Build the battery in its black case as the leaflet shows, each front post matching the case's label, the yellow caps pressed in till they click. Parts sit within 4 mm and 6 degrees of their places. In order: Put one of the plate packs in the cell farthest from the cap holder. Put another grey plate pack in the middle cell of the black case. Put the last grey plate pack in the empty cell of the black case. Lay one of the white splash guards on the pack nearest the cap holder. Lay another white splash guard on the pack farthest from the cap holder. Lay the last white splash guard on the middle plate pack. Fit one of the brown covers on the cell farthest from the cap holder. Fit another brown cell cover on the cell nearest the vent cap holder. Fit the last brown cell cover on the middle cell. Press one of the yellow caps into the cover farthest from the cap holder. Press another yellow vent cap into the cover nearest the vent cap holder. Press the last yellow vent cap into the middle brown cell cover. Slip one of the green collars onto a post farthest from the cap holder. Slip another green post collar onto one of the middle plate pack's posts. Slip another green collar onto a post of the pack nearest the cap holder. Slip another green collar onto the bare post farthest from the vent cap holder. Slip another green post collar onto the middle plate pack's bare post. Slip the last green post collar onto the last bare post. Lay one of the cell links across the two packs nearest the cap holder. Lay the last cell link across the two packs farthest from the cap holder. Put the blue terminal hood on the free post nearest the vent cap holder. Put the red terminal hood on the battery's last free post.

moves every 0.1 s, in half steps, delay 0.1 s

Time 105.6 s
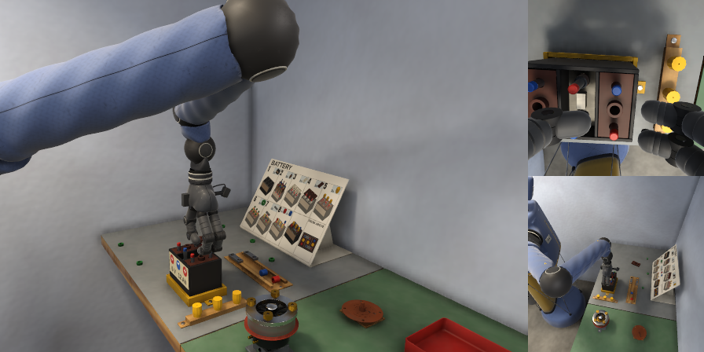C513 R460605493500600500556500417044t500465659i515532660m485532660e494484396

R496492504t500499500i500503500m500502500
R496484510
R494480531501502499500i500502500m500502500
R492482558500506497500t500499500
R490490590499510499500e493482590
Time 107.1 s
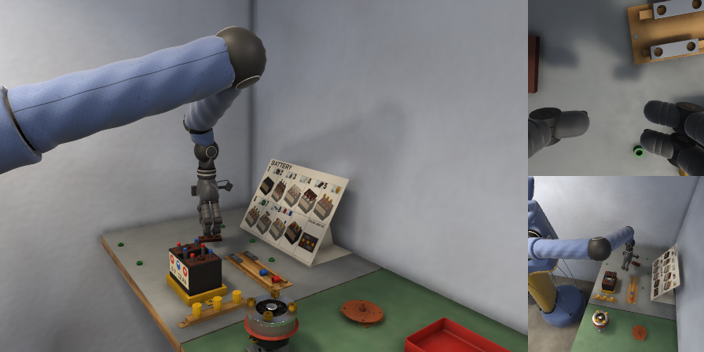C513 R454619561500600499534499406048t500464659i515535660m485534660e481489465

R490550613503512500500
R492546606503512497500
R490540596503510497500
R493530571503508497500
R497518542
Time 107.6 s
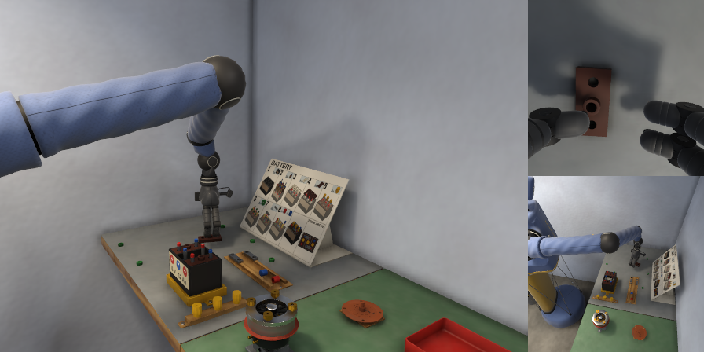C513 R452631585500600499526499403048t500464659i515535660m485534660e472499485

R498506518
hold
hold
hold
R499506504t500504500i500496500m500496500
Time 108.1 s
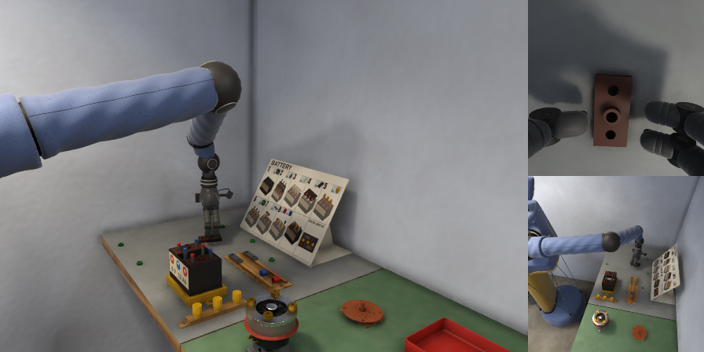C513 R452633589500600500524500403048t500464659i515535660m485534660e469502489

R497516508i500495500m500495500
R498520507i500495500m500495500
R497514503t500506500i500495500m500495500
R497506497i500495500m500495500
R497500497i500495500m500495500
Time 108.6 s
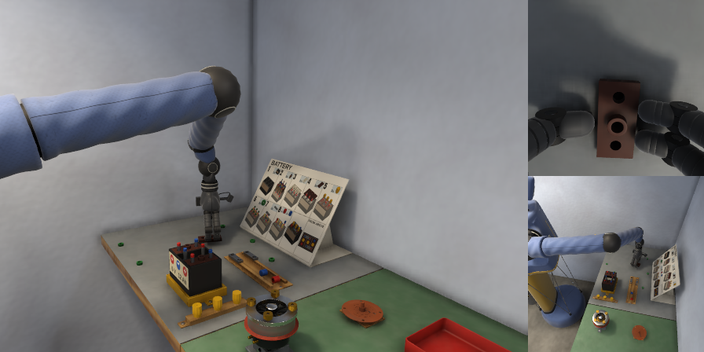C513 R452637590500600500524500403036t500470659i515528660m485528660e469505491

Rt500503500i500495500m500495500
Ri500495500m500495500
Rt500499499i500499499m500499499
Rt500501498i500498499m500498499
R497498500t500502498
R497494500t500504498i500497499m500497499
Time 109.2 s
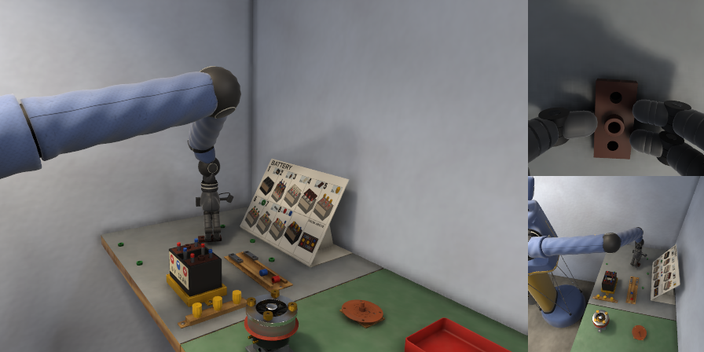C513 R452637590500600500524500403031t500471659i515524660m485524660e469505491

R497486500
R497480500t500504499
R497472500
R496472499
R497478500
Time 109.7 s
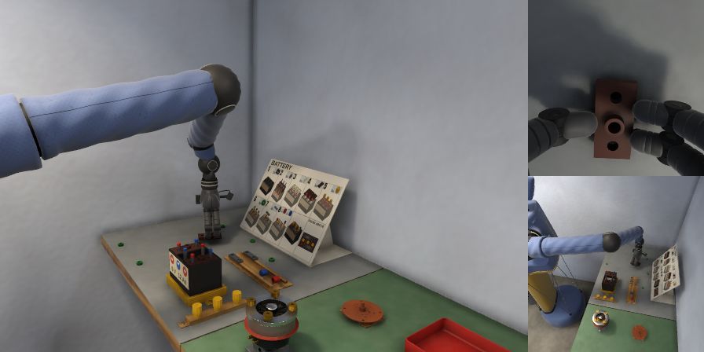C513 R452634590500600500524500403030t500471659i515524660m485524660e469503490

hold
hold
hold
R497492486500498500500
R498484469500496500500
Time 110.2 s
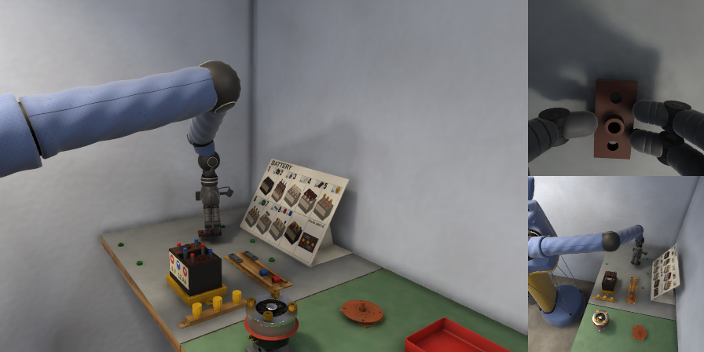C513 R452631590500600500524500403030t500471659i515524660m485524660e469502490

R499470442500494500500
R500462417500490500500e538464433
R501452395500488500500e544458416
R500448385499488501500e545460406
R499446384499488501500e542460400
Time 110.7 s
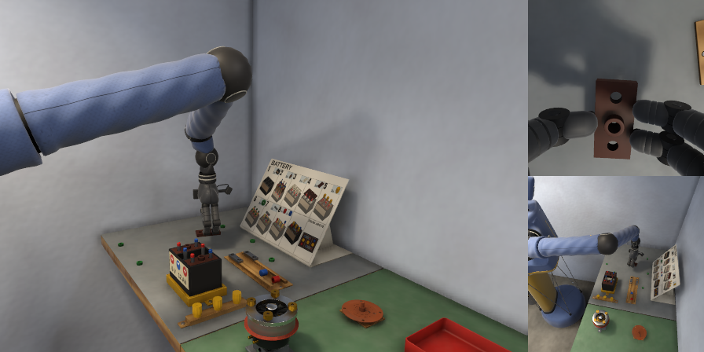C513 R453624573501600501531501405030t500471659i515524660m485524660e477494475

R499446384499488501500e537460397
R497446383499488501500e532464396
R499446381496486501500
R502446381496486501500
R500450383499486501500
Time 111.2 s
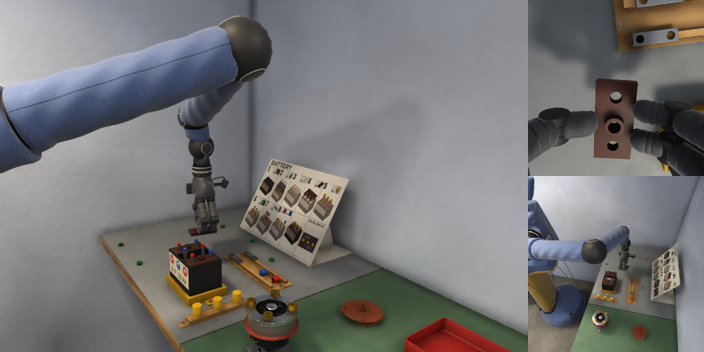C513 R453611543501600501542501409030t500471659i515524660m485524660e486483447

R500458380499488501500e520482383
R500468380497488500500e517488386
R500484388496488501500e515502398
R500498402496488501500e514512411
R498506432497492500500e511516439
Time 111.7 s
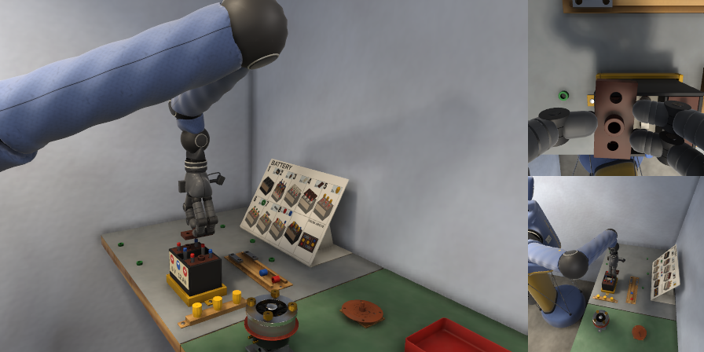C513 R454602512501600502552501414030t500471659i515524660m485524660e492479417

R496506459497496500500e508514465
R497504483e504506484
R499500496
hold
hold
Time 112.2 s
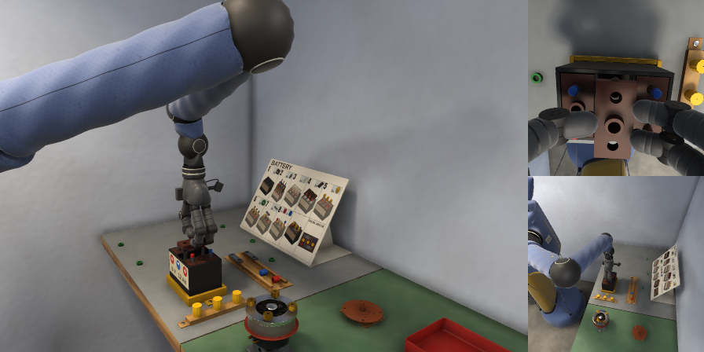C513 R454604502500600500555500416030t500471659i515524660m485524660e493480408

R497498500
R496500501
R496502501
R496504501
R496506499
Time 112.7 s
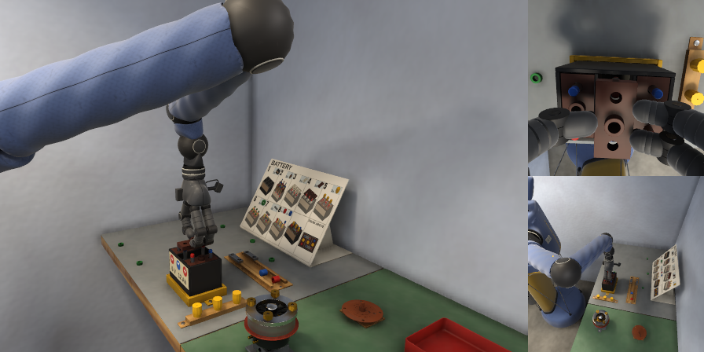C513 R454604502500600500555500416030t500471659i515524660m485524660e493480409

R496506499
hold
hold
hold
R499500501500498500500t500506497i500495498m500495498
R499504501t500509496i500493497m500493497
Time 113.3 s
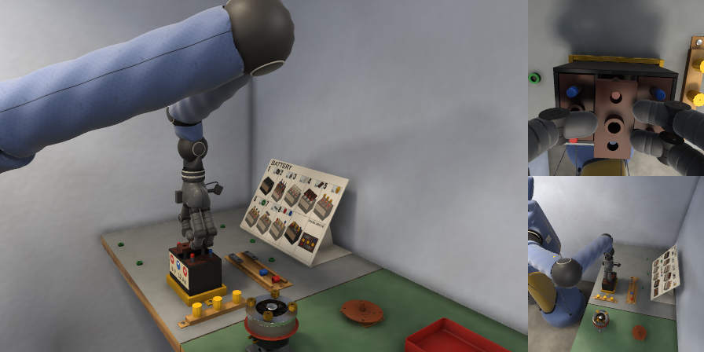C513 R454606502500600500555500417030t500471659i515524660m485524660e493481409

R499506501500498500500
R497506500t500510495i500492497m500492497
R499506499
R499506499
hold
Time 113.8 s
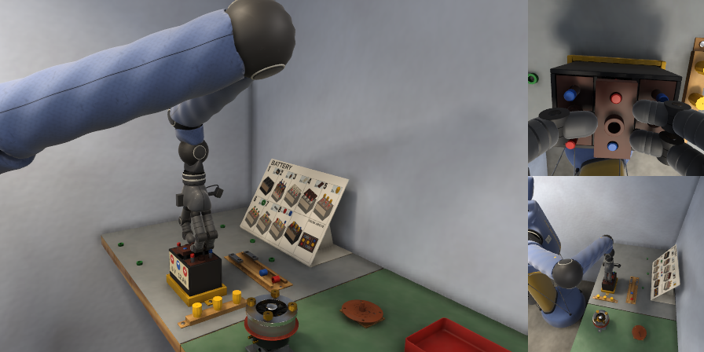C513 R454608502500600500556500417030t500472659i515524660m485524660e494483410

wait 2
Rt500508497i500494498m500494498
Rt500503499i500498499m500498499
Rt500499500i500501500m500501500
Rt500497500i500502500m500502500
Rt500496500i500504500m500504500
Rt500495500i500505500m500505500
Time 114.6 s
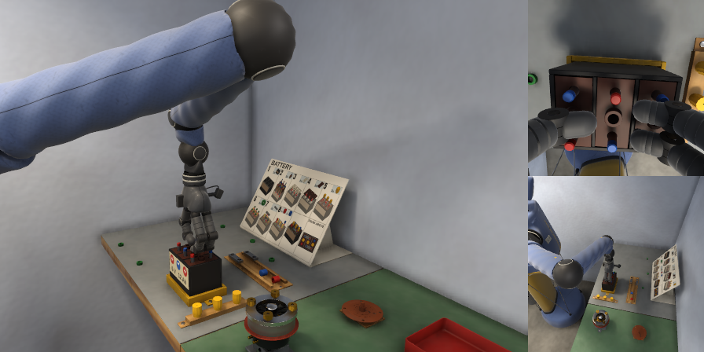C513 R454609502500600500556500417032t500470659i515525660m485525660e494483410

Rt500496500i500509500m500507500
Ri500509500
R497498500i500508501
Ri500506501
R497496500i500505501
R497488500t500501499
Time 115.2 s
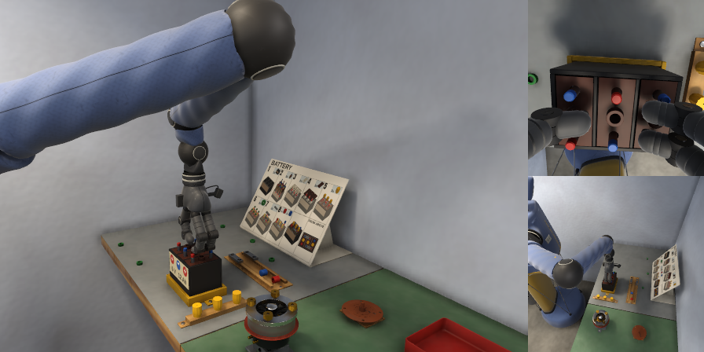C513 R454608502500600500556500417045t500465659i515533659m485533660e494483410

R497476500i500503501
R497464500
R497458500i500498500
R497470500i500496500e494486489
hold
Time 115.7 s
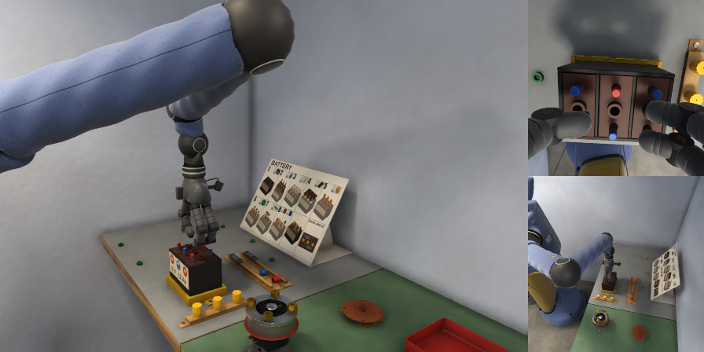C513 R454601502500600500556500417046t500466658i515536660m485533660e492479407

hold
hold
hold
hold
R496492496t500502500i500499499m500498499
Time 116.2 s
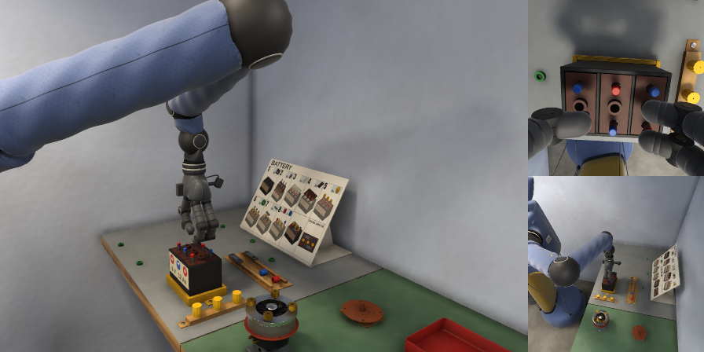C513 R454601502500600500556500417044t500466658i515533660m485533660e492479408

R497488489500496500500t500507498i500495498m500495498
R502488467500490500500t500503499i500498499m500498499
R505494442500484500500t500507498i500494499m500495499
R510510412500476500500t500500501i500500501m500500501
R514528394500470500500t500504499i500496499m500496499e509544386
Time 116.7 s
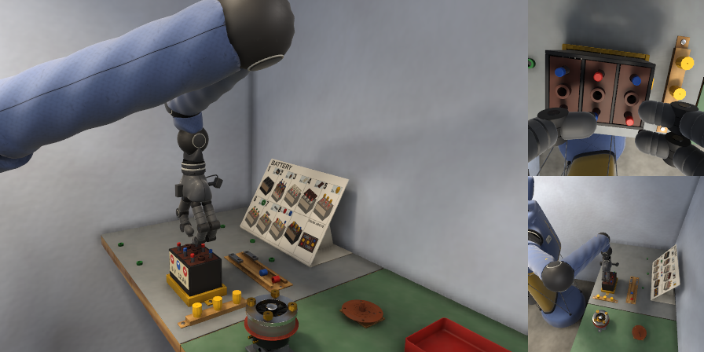C513 R455600494500600500563500422034t500472657i515528659m485529659e492480400

R514548391500470500500t500497502i500501501m500501501e506556388
R511564400500472500500i500501501e504566398
R508578419499478499500e507568421
R506580438499482499500e505564445
R503564458499488499500e503548463
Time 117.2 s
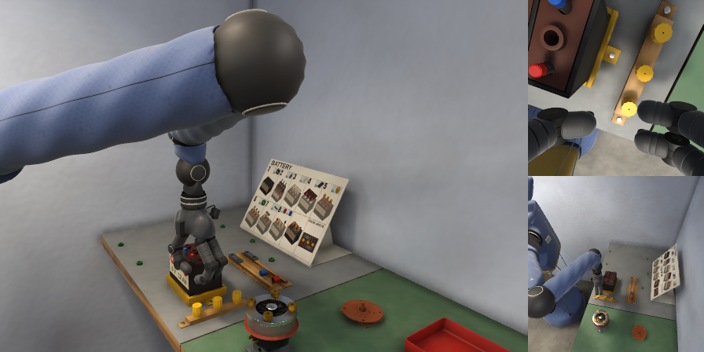C513 R460616469500600501580500440036t500470659i515529660m485529660e494494374

R500538475500494500500e499530476
R497516489500498500500e499514487
Re500510492
hold
hold
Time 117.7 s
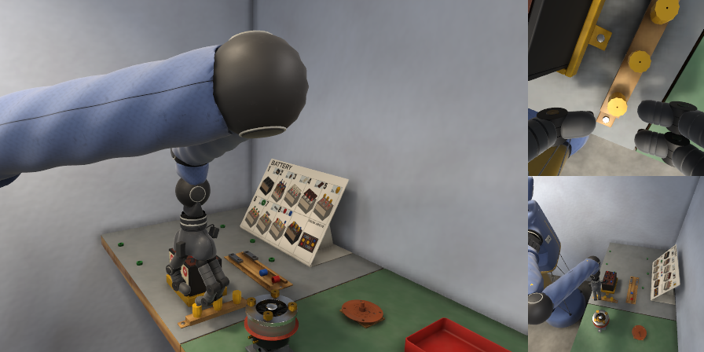C513 R460624464500600500582500443036t500470659i515529660m485529660e494500369

hold
hold
R499506504t500506500i500495500m500495500
R500518506e504524504
R500528506i500495500m500495500e509542497
R497530503i500495500m500495500
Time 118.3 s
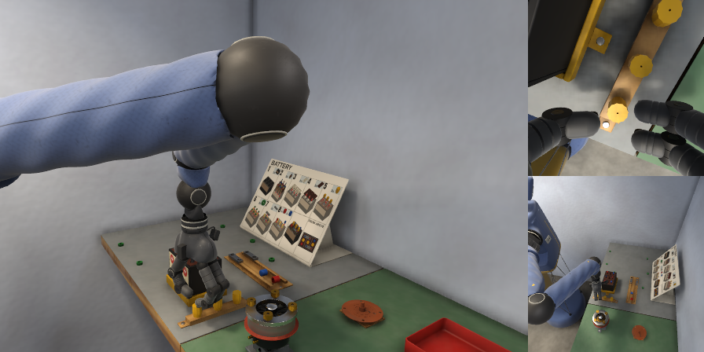C513 R461627465500600500582500443028t500475659i515525660m485525660e495502371

R499526501t500502500i500495500m500495500
R497516500t500502500i500495500m500495500
R497508500t500503500i500495500m500495500
Rt500504500i500495500m500495500
Rt500504500i500495500m500495500
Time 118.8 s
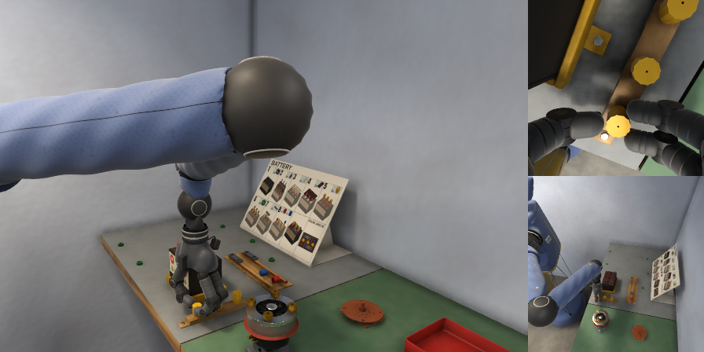C513 R461632465500600500582500443018t500478659i515518660m485518660e496507372

R497496500t500504500i500495500m500495500
Rt500499500i500495500m500501500
Rt500501499i500499500m500499499
Rt500504497i500498498m500496498
Rt500506497i500498498m500495498
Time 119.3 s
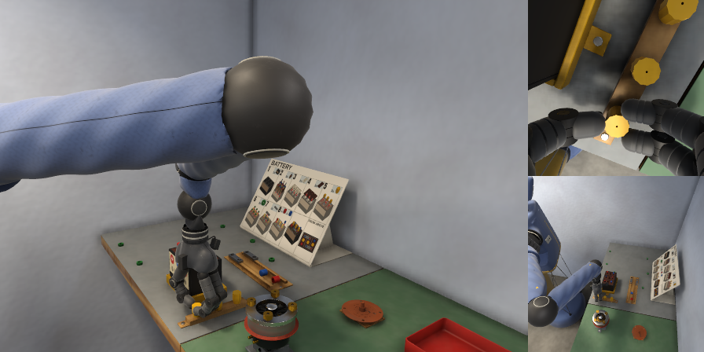C513 R461632465500600500582500443013t500479659i515514661m485516660e496507372

R497496500i500497498
R497492500t500505498i500496498m500494498
R497486500
R496480501
R496474501
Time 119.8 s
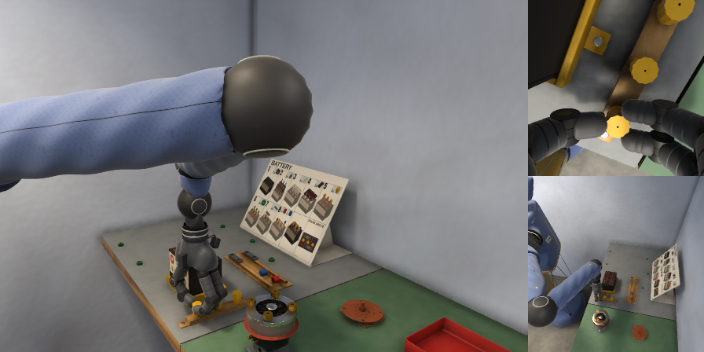C513 R461631465500600500582500443012t500481659i515514660m485516660e496507371

R497472500
R497480500
hold
hold
hold
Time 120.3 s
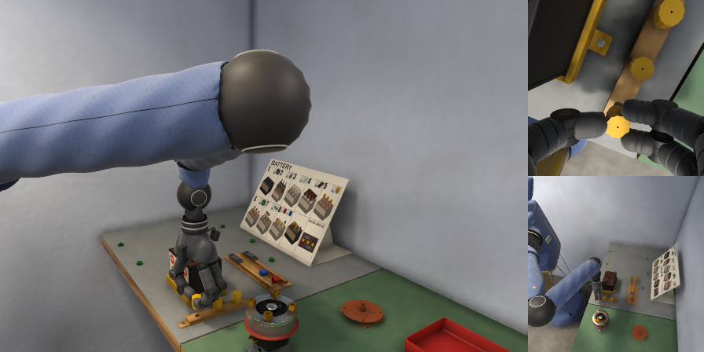C513 R461627465500600500582500443011t500481658i515514660m485516661e496505370

R496486504
R493470513499502499500
R490446527499506499500e498468521
R484424541497510500500e498452533
R481408555497512500500e495442549
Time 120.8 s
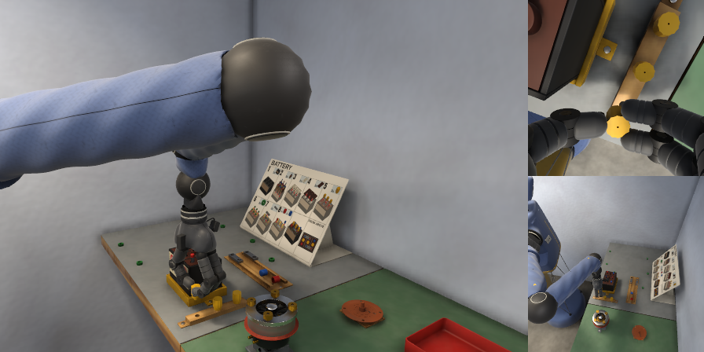C513 R460619469501600500581500441011t500481658i515514660m485516661e496502373

R478406566497516500500i500496498m500494497e494436565
R475420583496518499500t500505498i500495498e496436585
R472436594496522499500t500506497i500495497m500493496e493442605
R469466603496524499500i500494497e493456619
R466488606496524499500e491472626
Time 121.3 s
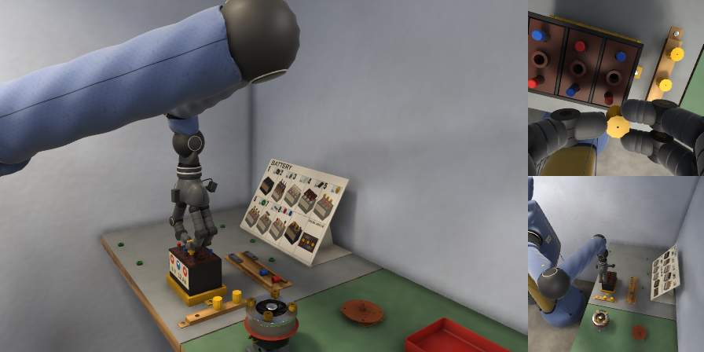C513 R454599489501600497570497428011t500481658i515514660m485515660e494484394

R469508597496522499500e491488620
R473516585499520499500e492500600
R482516556499514499500
R488512531500508500500
R493506513t500505498i500495497
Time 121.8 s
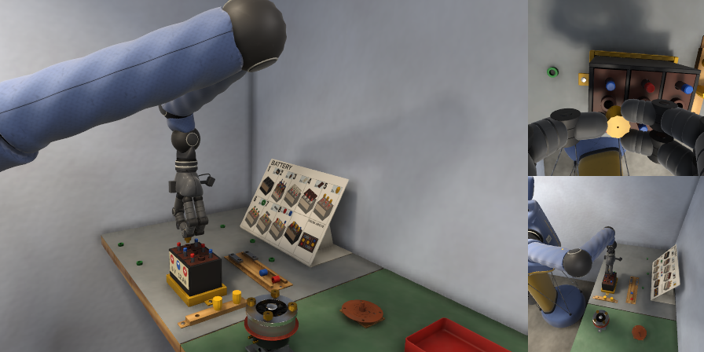C513 R447602510501600493557493418011t500481658i515514660m485515660e491479424

Rt500504499i500496498m500494497
hold
R497496500501500499500
hold
hold
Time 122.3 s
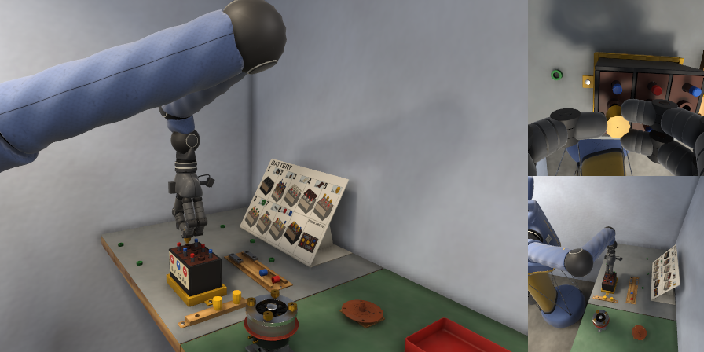C513 R447603511501600494556494417011t500481658i515514660m485515661e491480426

R497500500
R497504500
R497508500
R497508500
R497508500
R499508499
